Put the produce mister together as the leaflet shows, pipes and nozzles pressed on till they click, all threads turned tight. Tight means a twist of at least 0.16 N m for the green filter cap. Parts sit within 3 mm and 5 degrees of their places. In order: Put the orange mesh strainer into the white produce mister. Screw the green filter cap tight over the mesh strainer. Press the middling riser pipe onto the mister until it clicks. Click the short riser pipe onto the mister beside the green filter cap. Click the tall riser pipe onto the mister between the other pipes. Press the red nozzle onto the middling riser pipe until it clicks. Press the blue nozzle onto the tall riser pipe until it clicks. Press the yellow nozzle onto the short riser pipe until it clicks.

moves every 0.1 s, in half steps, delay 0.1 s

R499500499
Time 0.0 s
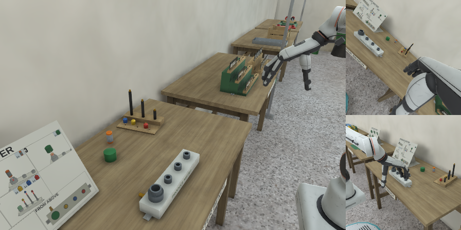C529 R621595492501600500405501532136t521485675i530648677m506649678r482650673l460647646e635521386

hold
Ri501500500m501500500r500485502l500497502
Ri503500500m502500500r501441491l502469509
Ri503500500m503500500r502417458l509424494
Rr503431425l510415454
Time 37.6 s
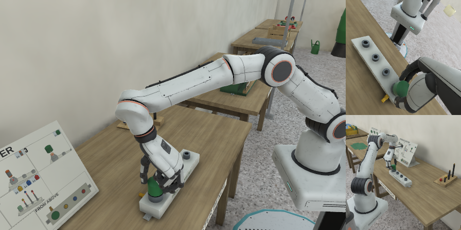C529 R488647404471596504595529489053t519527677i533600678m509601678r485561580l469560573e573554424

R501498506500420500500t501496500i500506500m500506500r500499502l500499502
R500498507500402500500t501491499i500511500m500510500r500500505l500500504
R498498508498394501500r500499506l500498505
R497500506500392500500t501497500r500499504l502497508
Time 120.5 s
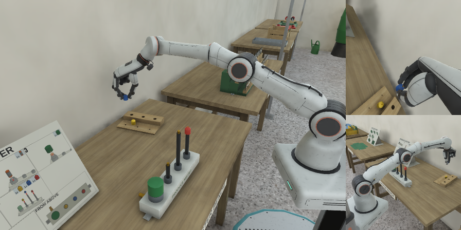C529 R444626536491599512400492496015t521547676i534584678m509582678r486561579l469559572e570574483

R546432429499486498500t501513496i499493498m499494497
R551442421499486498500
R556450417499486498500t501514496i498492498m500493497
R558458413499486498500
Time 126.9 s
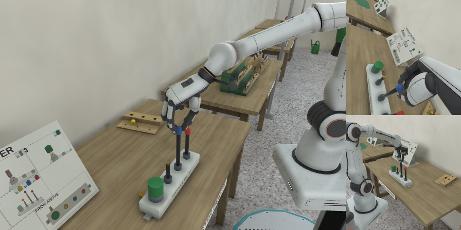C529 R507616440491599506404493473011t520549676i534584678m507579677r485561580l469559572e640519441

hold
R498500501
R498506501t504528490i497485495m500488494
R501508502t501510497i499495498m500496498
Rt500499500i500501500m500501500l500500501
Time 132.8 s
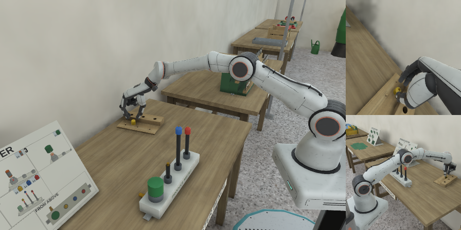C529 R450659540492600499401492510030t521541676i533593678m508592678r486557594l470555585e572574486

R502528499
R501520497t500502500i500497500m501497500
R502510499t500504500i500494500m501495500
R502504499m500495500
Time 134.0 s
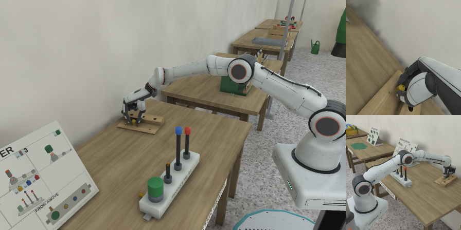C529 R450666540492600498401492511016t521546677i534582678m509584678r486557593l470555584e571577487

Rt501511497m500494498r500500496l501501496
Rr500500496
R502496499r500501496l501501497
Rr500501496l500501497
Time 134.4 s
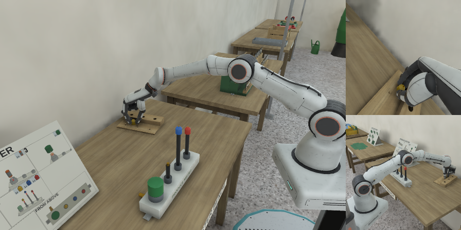C529 R450666540492600498401492511015t522547677i534583678m509584678r486557587l470557578e571577487

R504496500
Rr500501496l500501497
R502496499
Rr500501497l500501497
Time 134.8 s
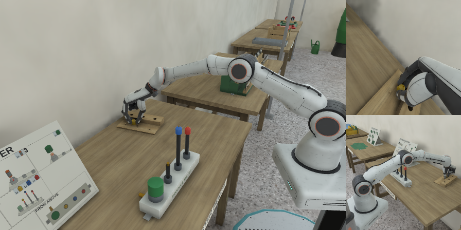C529 R450666540492600499401492511015t522547676i534583678m509584678r486558584l469558575e572576487

R501488497
R502472499r499502498
R506452490
R511440475500498500500
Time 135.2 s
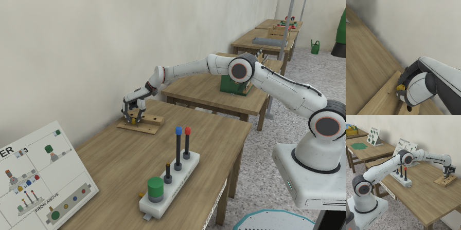C529 R450663540492600498401492511015t522547676i534583678m509584678r486559580l469559572e572575487

R519432454500494500500t501512497i498494498r500501499
R527430435502488499500t501513496i498493498m500493497
R533432423502482499500t501515496i498492498m500492497
R535438417499480498500t501516496
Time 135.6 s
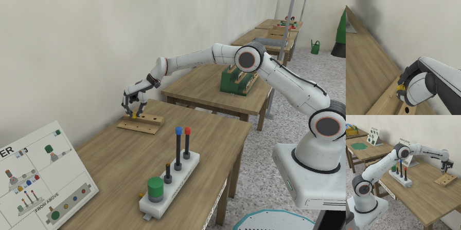C529 R454650531491600499401491507015t522547676i534583678m509584678r486561579l469559572e577561481

R536442414499478498500
R536444412499476498500
R537446413496474498500
R537450413496474498500
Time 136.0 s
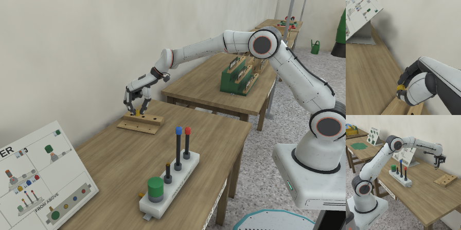C529 R461637513491600499401491491014t522547677i533582678m509583678r486561579l469559572e585547473

R536452412498474497500
R537450409499474498500
R537452409499474498500
R538456411496476498500
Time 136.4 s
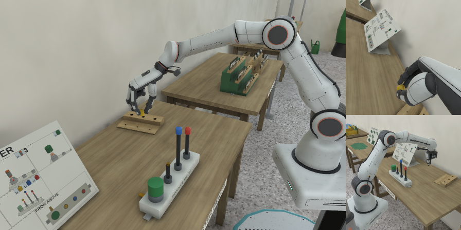C529 R468627494492600497404491473014t522547677i533582678m509583678r486561579l469559572e592537465

R537458409496478498500
R539460408498480497500
R540462405499486498500
R540466405497492499500
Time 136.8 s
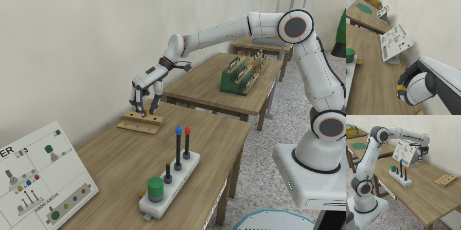C529 R476618475493600496410492458014t522547677i533582678m509583678r486561579l469559572e600530457

R540468405496494498500
R540472405
R540478402499500498500
R542484401
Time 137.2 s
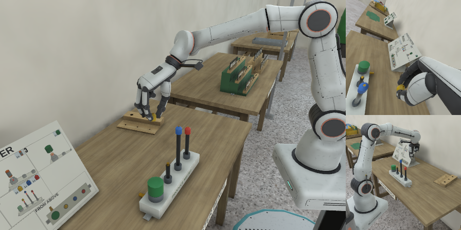C529 R483612457493600495412492454014t522547677i533582678m509583678r486561579l469559572e611524449

R543496403
R542510406
R537532416
R529554430
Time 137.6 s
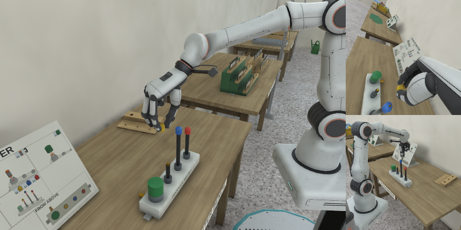C529 R493611433494600495411492454014t522547677i533582678m509583678r486561579l469559572e622521443

R520568451
R513566474
R508556490
R503542498
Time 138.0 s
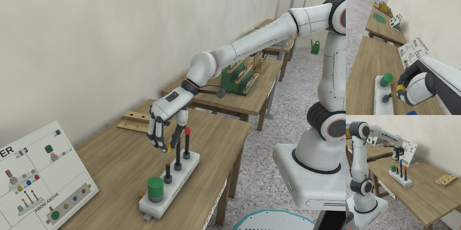C529 R497622422494600495411492454014t522547677i533582678m509583678r486561579l469559572e622521441

R501526502
R501512502
hold
hold
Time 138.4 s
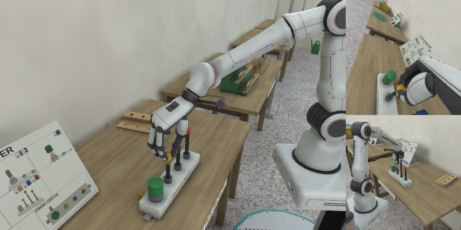C529 R498631421494600494412492454014t522547677i533582678m509583678r486561579l469559572e620521441

hold
hold
hold
R502498503
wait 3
R503506501502500499500
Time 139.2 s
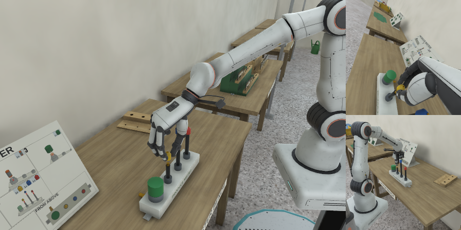C529 R498631421494600494412492454014t522547677i533582678m509583678r486561579l469559572e620521441

R503514501503500498500
R503518501
R503516501
R503514501
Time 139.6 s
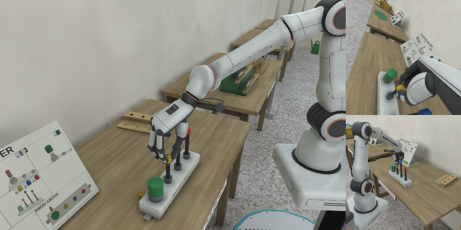C529 R498634421495600496411494454014t522547677i533582678m509583678r486561579l469559572e618522441

R503512501
R503512501
R501510502
hold
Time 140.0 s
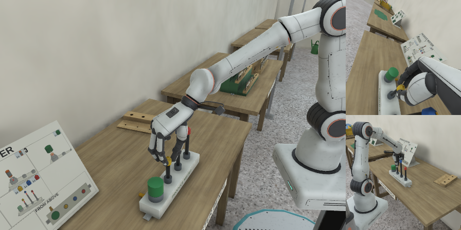C529 R498636421495600496411493454014t522547677i533582678m509583678r486561579l469559572e617522441

R503508501
hold
R503506501
R503508501t502519494i498490496m499491496r500500501l501500501
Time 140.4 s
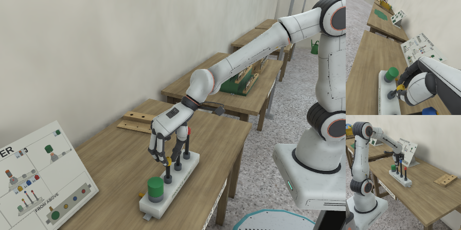C529 R498637421495600496411493454014t522547677i533582678m509583678r486561579l469559572e617522441

R503514501t503531488i497484494m499485493
R501522502t504539484i497481492m499482491
R501524502
R503526501t504539484i496482493r500501499
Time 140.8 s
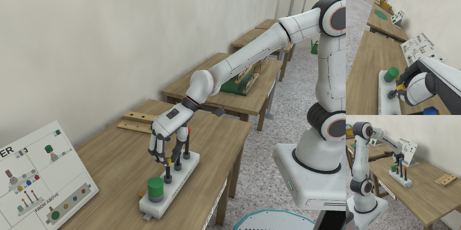C529 R498637422494600496411493454012t522548676i534581677m509582677r486561580l469559573e616522441

R503530501m498482492
R503534501
hold
hold
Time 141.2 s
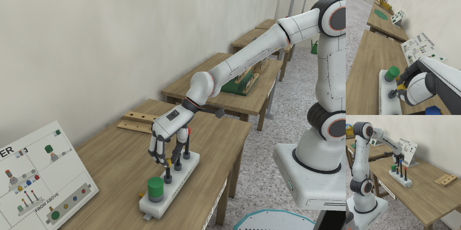C529 R498639421494600496411493454012t522549676i534581678m508582677r486561580l469559573e616522441

R501516502
R501506502
R501500502
R501494502
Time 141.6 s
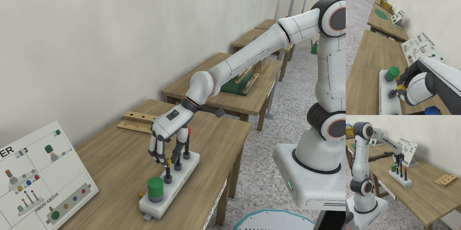C529 R498638421495600496412493454012t522549676i534582678m508583677r486561580l469559573e616522441

R501492502
Rt504535486i497483493m500483492l500500499
Rt504538484i496481493m500481491
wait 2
R501500502
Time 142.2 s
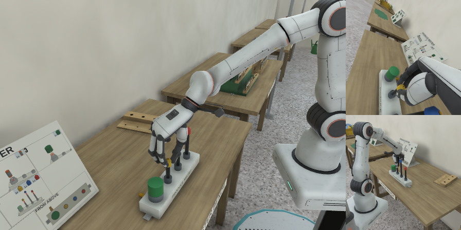C529 R498638422495600496411494454013t522549676i533582678m509583678r486561580l469559572e616522441

R501506502t503530489i498486494m499486493
R503508501t501510497i499495498m500495498
Rt500499500i500501500m500501500
Ri499502500m500501500
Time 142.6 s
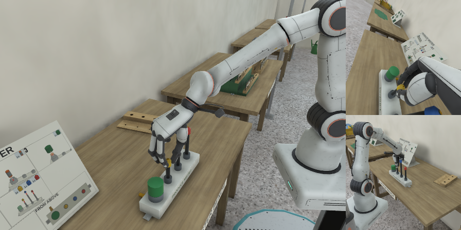C529 R498638422494600496411493454013t522548677i534582678m509583678r486561580l469559572e616522441

R503506501t500499500i499502500m500502500
Rt500499500i499502500m500503500
Rt500495500i500506500m500506500r500499502l500499502
Rt499493500i500509500m500508500r500500505
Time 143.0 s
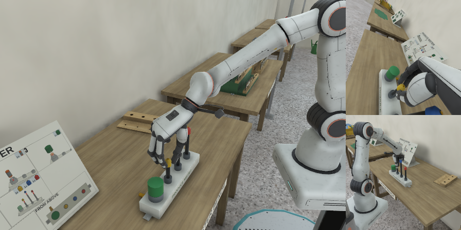C529 R498639422495600496411493454020t522545677i533585678m509586678r486561580l469559572e616522441

Rt499495500i500507500m500505500r500499506l500499506
Rt499499500i500502500r500495507l502496506
Rr500496506l502498508
Rr500498506
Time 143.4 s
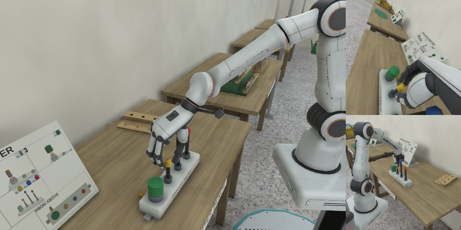C529 R498639422495600496411493454032t521540677i533593678m509592678r486557588l469556579e616522441

Rr500501505l500501504
Rr500500503l500500502
hold
R503496501t500498500i500503500m500502500
R503484501t500493500i500507500m500507500l500500501
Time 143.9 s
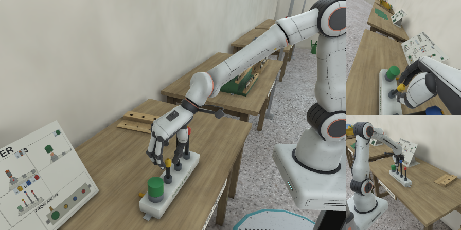C529 R498639422495600496411494454031t521540677i533592678m509592678r486557593l470556584e616522441

R503470501
R508450502
R518436503
R531428505
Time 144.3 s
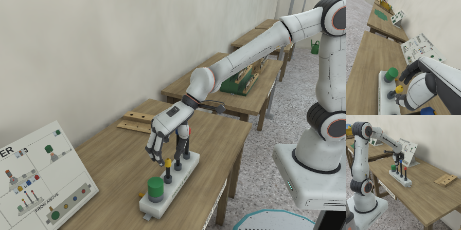C529 R499634422495600496411493454044t521534677i533599678m509599678r486557593l469556585e619522441

R540432505
R542442505
R538454506
R528474504
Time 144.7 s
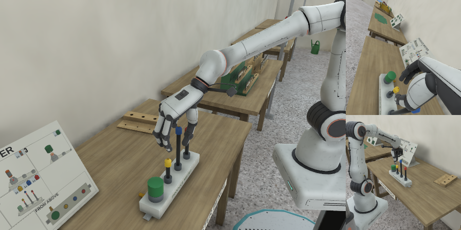C529 R506619422494600496411493454044t521534677i533599678m509599678r486557593l469556585e632519441

R520492502
R513500502
hold
hold
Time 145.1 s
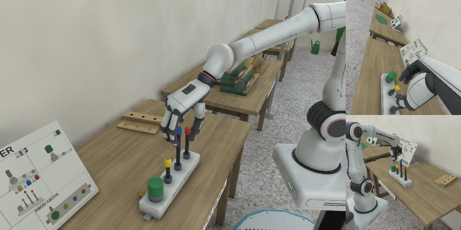C529 R510616423494600496411493454044t521534677i533599678m509599678r486557593l469556585e638519441

hold
hold
hold
hold
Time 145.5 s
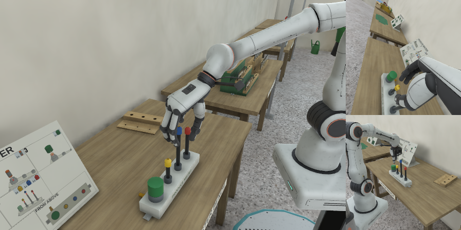C529 R511616423495600496411493454044t521534677i533599678m509599678r486557593l469556585e638519441

hold
hold
hold
hold
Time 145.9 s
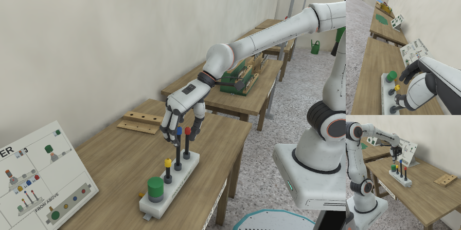C529 R511616423495600496411493454044t521534677i533599678m509599678r486557593l469556585e638519441

hold
hold
hold
hold
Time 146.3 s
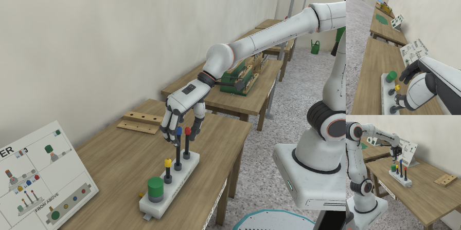C529 R511616423495600496411493454044t521534677i533599678m509599678r486557593l469556585e638519441

done
